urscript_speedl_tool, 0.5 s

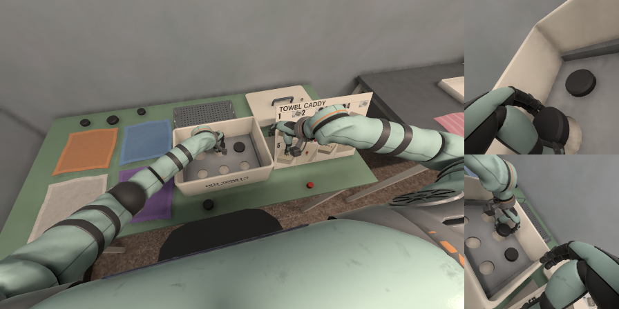R 158 449 315, -1 100 -1, -47 0 88, 73, tips 12 -3 104, 18 82 105, 3 82 106. L -58 638 428, 0 100 0, -30 0 -96, 52, tips 13 -9 104, 18 -75 107, 4 -74 106. Base. Camera 1492, 0 86 51, 100 0 0

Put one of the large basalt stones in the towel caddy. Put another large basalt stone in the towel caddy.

speedl(in_tool([0.000, 0.000, 0.000, 0.00, 0.00, 0.00]), a=5) # right
rq_move(23) # right
set_thumb([0.000, 0.000, 0.000]) # right
set_index([0.000, 0.000, 0.000]) # right
set_middle([0.000, 0.000, 0.000]) # right
speedl(in_tool([0.001, 0.000, 0.045, -0.01, 0.00, 0.00]), a=5) # left
rq_move(136) # left
set_thumb([0.000, 0.000, 0.000]) # left
set_index([0.000, 0.000, 0.000]) # left
set_middle([0.000, 0.000, 0.000]) # left
set_base([0.000, 0.000, 0.000])
